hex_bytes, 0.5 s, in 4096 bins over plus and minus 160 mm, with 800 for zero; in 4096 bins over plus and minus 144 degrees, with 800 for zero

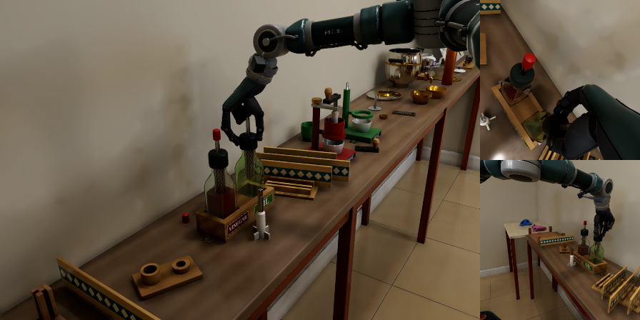R 3 345 897, 21 98 -6, -95 22 23, 35, tips 15 21 124, 24 70 125, 6 72 125, -10 43 56, -22 42 51. Base. Camera 533, -2 41 91, 100 4 0

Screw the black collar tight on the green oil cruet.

8008008008008018048FD7E06F58378138A181A8048AC81F800800800800800800800800800
